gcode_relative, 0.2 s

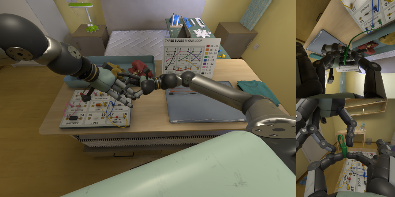R 480 -21 285, 7 100 1, 100 -7 0, 5, tips 0 -13 129, 23 82 143, 0 9 130, -23 83 143. L 471 -12 312, 22 -45 -86, 89 45 -1, 28, tips 0 23 145, 23 -103 129, 0 -22 147, -23 -100 131. Base. Head -19 54. Camera 124 -24 686, 55 -19 -81, -32 -95 0

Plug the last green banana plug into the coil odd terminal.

T1 G91 G1 X0.0 Y0.3 Z0.0 A0.0 B0.0 C0.0 S0.0
T2 G91 G1 X0.6 Y-1.1 Z-0.2
T2 M100 (middle) 0.0 1.3 0.0
